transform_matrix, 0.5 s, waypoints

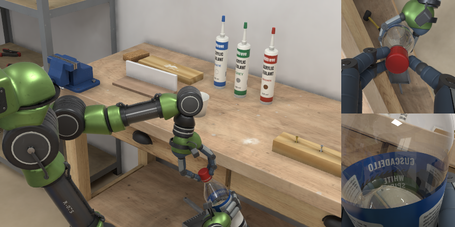R 654 -383 790, 93 29 21, 19 -89 42, 16, tips 0 -21 142, 12 12 142, -12 12 142. L 572 -344 902, 31 -36 -88, -75 47 -46, 23, tips 0 21 145, 12 -20 146, -12 -20 146. Camera -486 -1090 1772, 68 56 -46, 64 -77 1
right matrix: -0.310 0.185 0.933 0.654 0.356 -0.887 0.294 -0.383 0.882 0.423 0.209 0.790; gripper: 0.016; thumb: 0.000 -0.021 0.142; index: 0.012 0.012 0.142; middle: -0.012 0.012 0.142
left matrix: -0.583 -0.752 0.307 0.572 -0.803 0.474 -0.362 -0.344 0.127 -0.458 -0.880 0.902; gripper: 0.023; thumb: 0.000 0.021 0.145; index: 0.012 -0.020 0.146; middle: -0.012 -0.020 0.146

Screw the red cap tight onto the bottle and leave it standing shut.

right matrix: -0.309 0.189 0.932 0.654 0.355 -0.886 0.298 -0.383 0.882 0.423 0.207 0.791; gripper: 0.001; thumb: 0.000 0.001 0.134; index: 0.012 0.001 0.139; middle: -0.012 0.001 0.139
left matrix: -0.933 0.182 0.309 0.574 0.066 0.934 -0.351 -0.343 -0.352 -0.307 -0.884 0.902; gripper: 0.009; thumb: 0.000 -0.014 0.126; index: 0.012 0.014 0.128; middle: -0.012 0.013 0.129
